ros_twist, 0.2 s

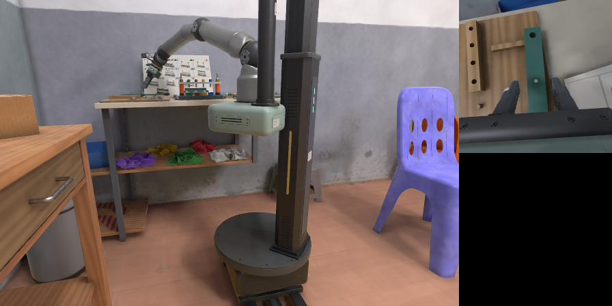R 812 -131 872, 43 35 -83, 63 -78 0, 50. Base. Camera -402 906 876, 51 -82 -26, -85 -52 -1

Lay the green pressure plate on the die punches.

twist: {linear: {x: -0.001, y: -0.004, z: -0.031}, angular: {x: 0.00, y: 0.00, z: 0.00}}
gripper: {position: 0.050}
cmd_vel: {linear: {x: 0.000, y: 0.000}, angular: {z: 0.00}}
